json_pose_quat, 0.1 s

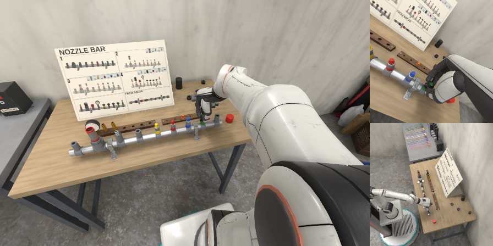R 518 -103 111, 0 0 -100, 100 -4 0, 20, tips 20 46 176, 35 87 178, 9 87 177, -14 61 80, -31 59 72. Base. Camera 19 133 597, 69 -20 -70, -28 -96 0
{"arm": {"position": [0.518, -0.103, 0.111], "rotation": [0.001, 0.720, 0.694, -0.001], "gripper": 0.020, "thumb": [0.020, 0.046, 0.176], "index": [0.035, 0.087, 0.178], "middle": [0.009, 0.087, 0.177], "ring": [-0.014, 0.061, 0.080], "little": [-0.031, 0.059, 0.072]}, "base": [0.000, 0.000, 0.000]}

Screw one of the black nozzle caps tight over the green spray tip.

{"arm": {"position": [0.519, -0.101, 0.111], "rotation": [0.000, 0.781, 0.624, -0.001], "gripper": 0.005, "thumb": [0.026, 0.091, 0.157], "index": [0.030, 0.065, 0.169], "middle": [0.008, 0.067, 0.168]}}
